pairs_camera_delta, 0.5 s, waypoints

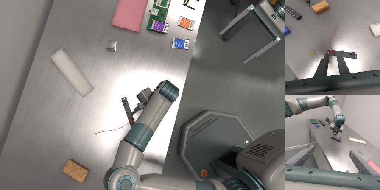R 344 -182 823, -71 58 39, -64 -77 -1, 128. L -27 96 994, -45 41 79, -57 -82 10, 28. Camera 1098, 0 -12 -99

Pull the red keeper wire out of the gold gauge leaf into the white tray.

R: position x=-1 y=+1 z=+0 rotation rx=+0.1 ry=+0.0 rz=+0.0 | L: position x=-12 y=+11 z=+23 rotation rx=+0.3 ry=+0.2 rz=+0.8
